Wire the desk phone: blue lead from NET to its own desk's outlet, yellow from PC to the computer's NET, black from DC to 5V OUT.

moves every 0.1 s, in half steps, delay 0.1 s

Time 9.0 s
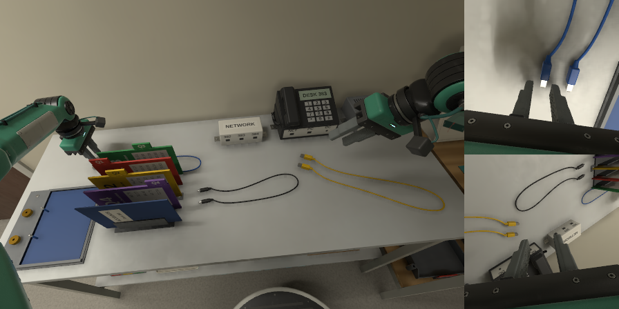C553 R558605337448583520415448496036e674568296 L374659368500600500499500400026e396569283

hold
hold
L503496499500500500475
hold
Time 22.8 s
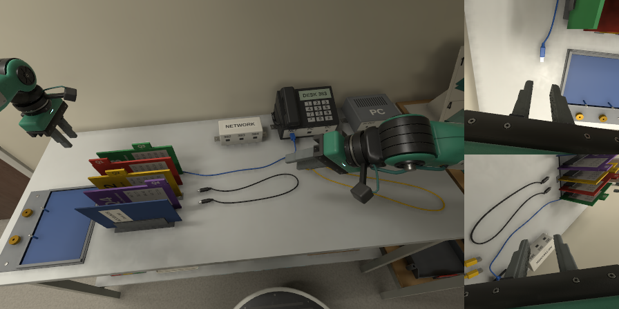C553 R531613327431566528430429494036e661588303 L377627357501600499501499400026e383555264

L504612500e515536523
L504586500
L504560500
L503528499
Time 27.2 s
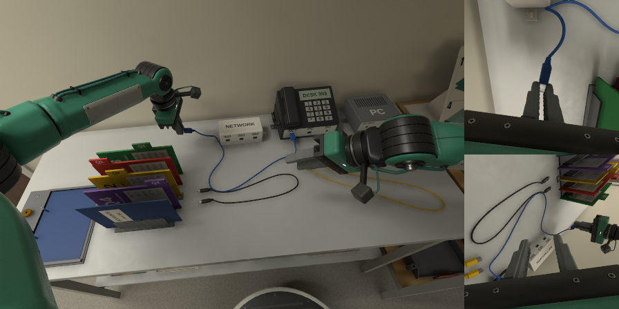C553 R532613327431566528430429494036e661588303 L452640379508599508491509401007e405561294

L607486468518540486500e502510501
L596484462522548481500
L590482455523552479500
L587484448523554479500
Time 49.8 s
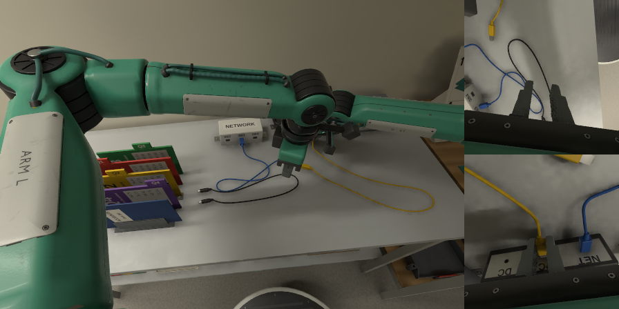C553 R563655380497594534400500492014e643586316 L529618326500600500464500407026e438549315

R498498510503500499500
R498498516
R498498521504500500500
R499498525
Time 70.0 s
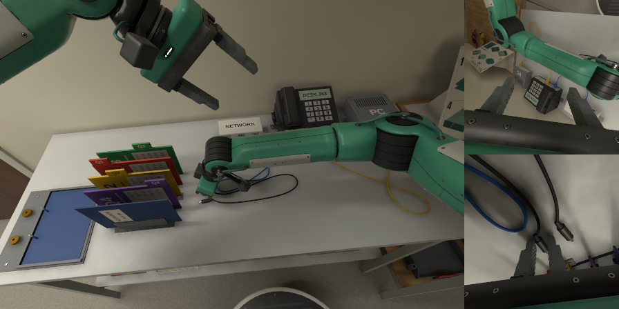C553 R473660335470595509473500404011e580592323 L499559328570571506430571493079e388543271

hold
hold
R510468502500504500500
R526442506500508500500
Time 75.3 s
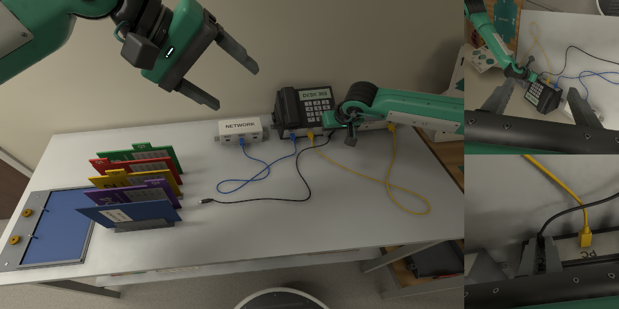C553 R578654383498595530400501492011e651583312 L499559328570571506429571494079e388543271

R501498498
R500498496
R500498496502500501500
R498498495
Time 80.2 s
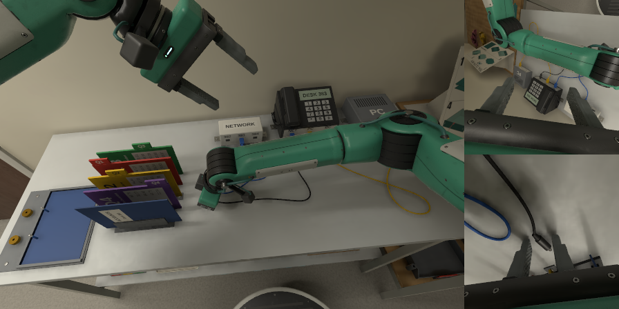C553 R475660326470595508474500403031e582591324 L499559328570571506430571493079e388543271

hold
R501498498500500500469
hold
hold
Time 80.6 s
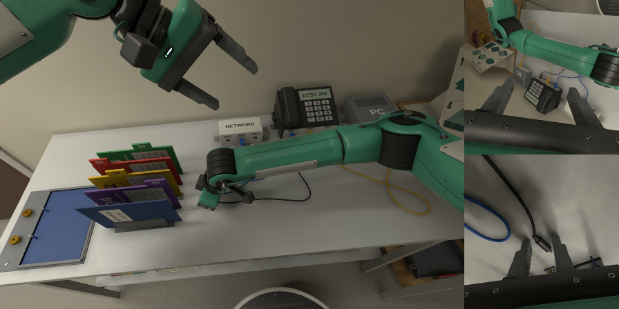C553 R475660326470595508474500403020e582592324 L499559328570571506430571493079e388543271

hold
hold
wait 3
R508468501500502500500e509494504
R524442505500506500500
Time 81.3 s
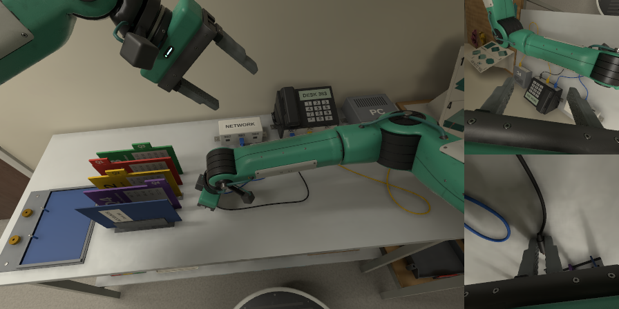C553 R474660326470595508474500403011e582592324 L499559328570571506430571493079e388543271

R561448519500514500500
R599466532500524500500
R618476539500530500500
R621478538500532500500
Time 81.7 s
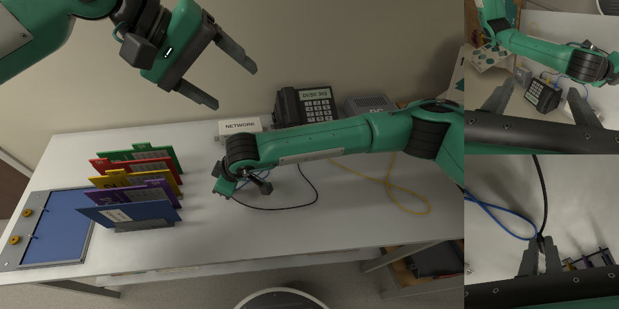C553 R486651330471595511464500407011e595587327 L499559328571571506430571493079e388543271

R621480538500530500500
R621480538500530500500e608492486
R620482540500530500500
R622486538498530499500
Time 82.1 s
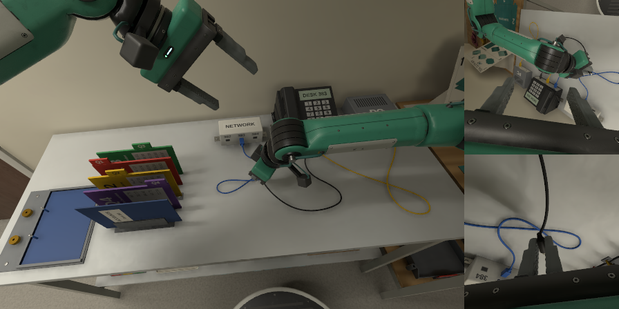C553 R515646339475595518442500419011e619584325 L499559328570571506430571493079e388543271

R624488541500532500500
R622492538500532500500
R622494538501530498500
R622498538501530498500
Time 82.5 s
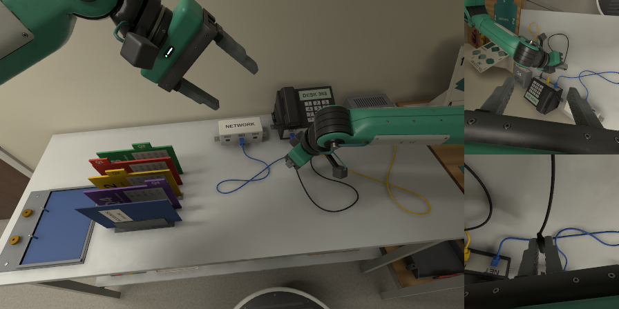C553 R542644348479595523424500435011e641581319 L499559328570571506430571493079e388543271

R622502538500530500500
R621504538500530500500
R621508538500532500500
R622512538500532500500
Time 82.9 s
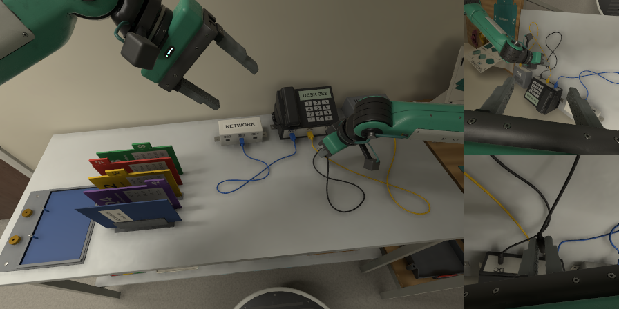C553 R565644356484595527413500451011e659578308 L499559328570571506430571493079e388543271

R622514538500530500500
R621512538501530498500
R622512538501530498500
R619514537500530500500
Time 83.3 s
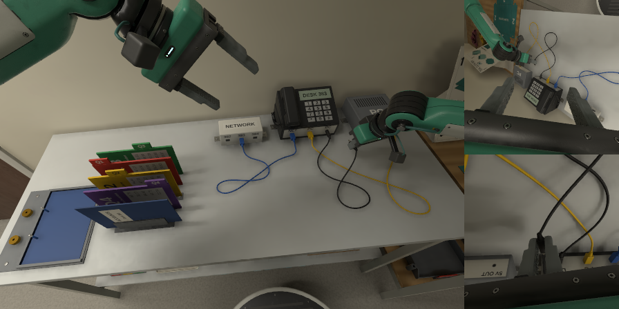C553 R591647364491595530404500472011e671576297 L499559328570571506430571493079e388543271

R597516537500526500500
R570518540501518498500
R536518541501510498500
R509516538
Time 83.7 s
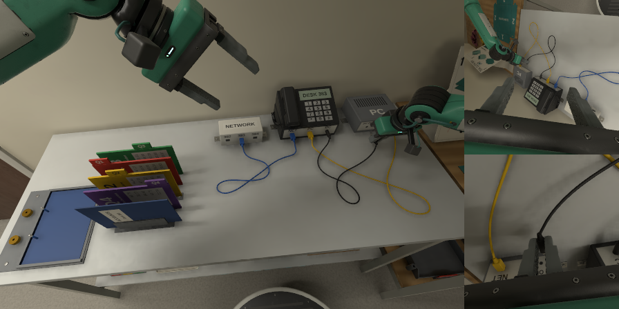C553 R613651374497595531400500491011e677576291 L499559328570571506429571493079e388543271

R497508525
R498502510
hold
hold
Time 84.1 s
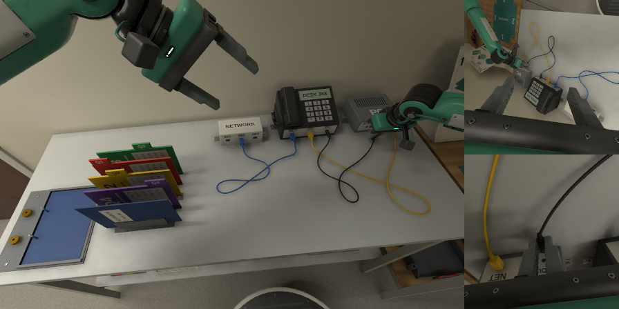C553 R613654379498595531400500492011e674577294 L499559329570571506429571493079e388543271

hold
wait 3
R496498499
hold
hold
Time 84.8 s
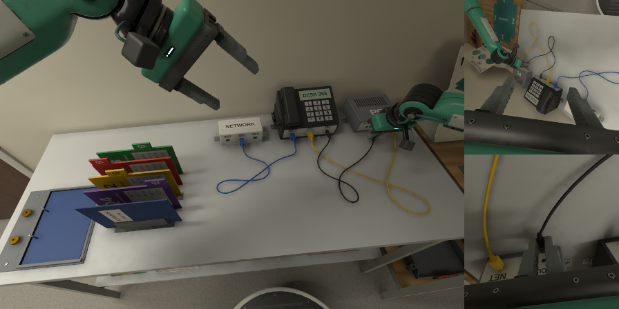C553 R613654379498595531400500492011e674577294 L499559328570571506429571493079e388543271

hold
R505498510
R507500522500498500500
R503500525
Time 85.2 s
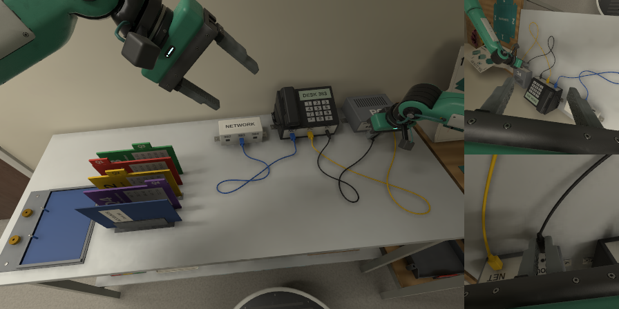C553 R613654379498595531400500492011e673577295 L499559328570571506429571493079e388543271

R503500520
R501498515
R499496513
hold
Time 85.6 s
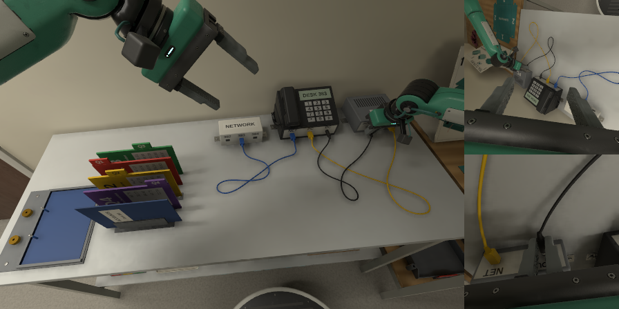C553 R614654384497595530400500491011e671578297 L499559329570571506429571493079e388543271

hold
hold
R498496510
R498496516504500500500
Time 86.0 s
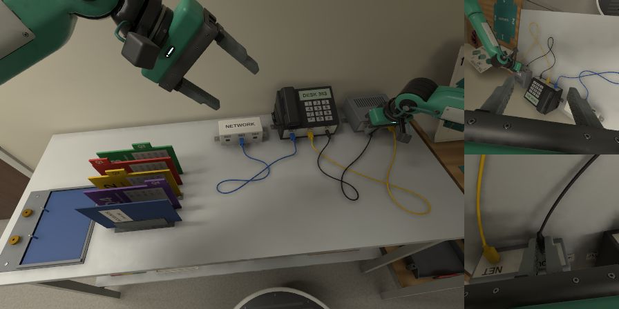C553 R614654385497595530400500491011e671578297 L499559328570571506429571493079e388543271

R498496521506500500500
R498496523
hold
hold
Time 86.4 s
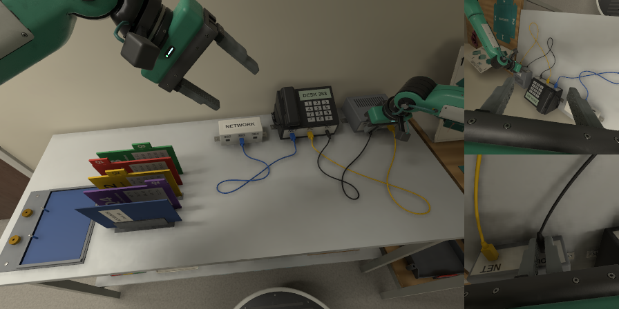C553 R614654386498595530400500491011e670578299 L499559328570571506429571494079e388543271

R498498516
hold
R499498515
R500498506e499496504
R501498498504500501500
R500498496502500501500
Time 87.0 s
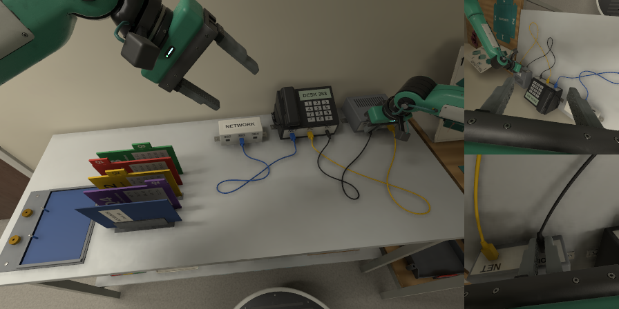C553 R614654386498595530400500491011e670578299 L499559328570571506429571494079e388543271

R498498493
hold
hold
R499498497500500500518
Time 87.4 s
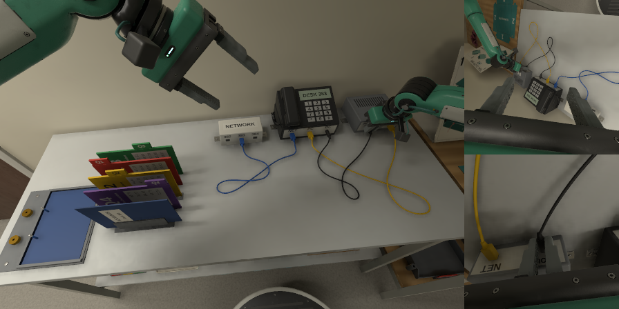C553 R614654386498595531400500491011e670577298 L499559329570571506429571493079e388543271

R499494497
R500470489
R503444475
R506422451
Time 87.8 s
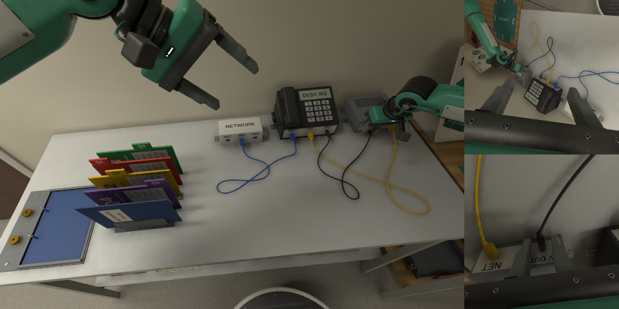C553 R614652385498595531400500491029e671576298 L499559329570571506429571493079e388543271

R505412431500500500540
R507412421497500501540
R507420421497500501540
R505438436500500500522
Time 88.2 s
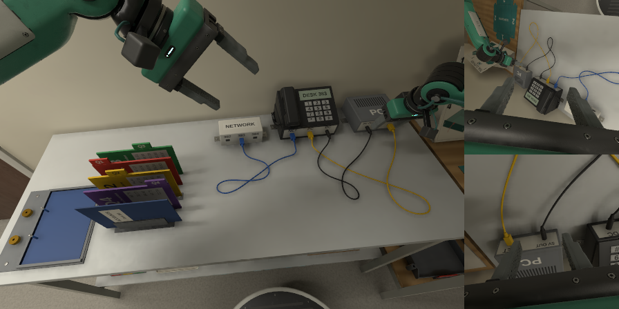C553 R615634373498595531400500491068e680569289 L499559328570571506430571493079e388543271

R504458456
R502480477
hold
hold
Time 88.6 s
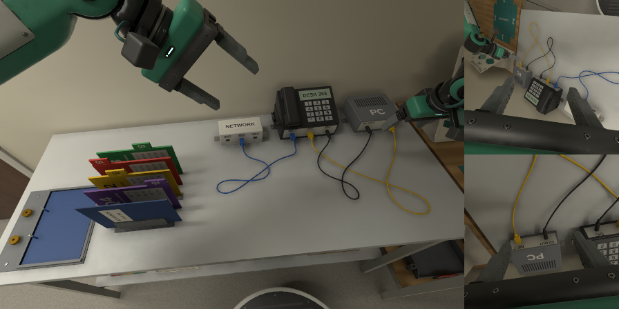C553 R616625363498595531400500491090e685565282 L499559328570571506429571493079e388543271

hold
hold
hold
hold
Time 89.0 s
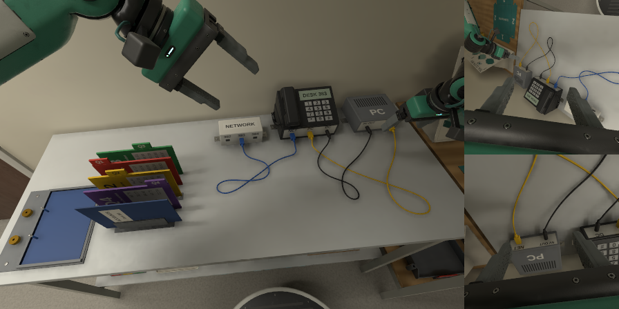C553 R616625363498595531400500491090e685565282 L499559328570571506429571493079e388543271

hold
hold
hold
hold
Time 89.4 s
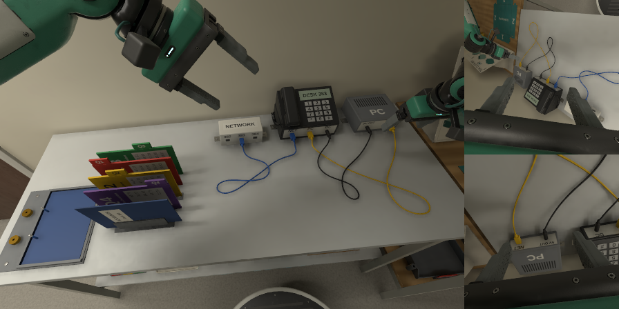C553 R616625363498595531400500491090e685565282 L499559328570571506429571493079e388543271

done
